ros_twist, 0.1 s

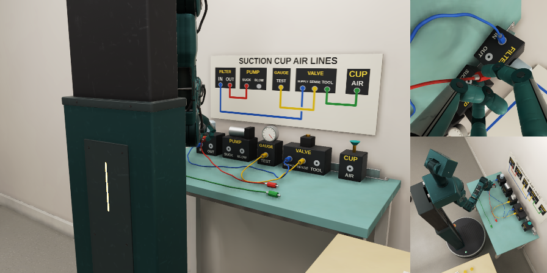R 490 181 85, 73 16 -66, 66 10 75, 23, tips 0 29 106, 12 7 149, -14 8 151. Base. Camera -672 -518 376, 84 50 -20, 51 -86 0

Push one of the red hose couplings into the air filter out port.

twist: {linear: {x: 0.067, y: 0.060, z: -0.002}, angular: {x: 0.03, y: 0.08, z: -0.60}}
gripper: {position: 0.008}
thumb: {thumb_x: 0.000, thumb_y: 0.000, thumb_z: 0.000}
index: {index_x: 0.000, index_y: 0.000, index_z: 0.000}
middle: {middle_x: 0.000, middle_y: 0.000, middle_z: 0.000}
cmd_vel: {linear: {x: 0.000, y: 0.000}, angular: {z: 0.00}}
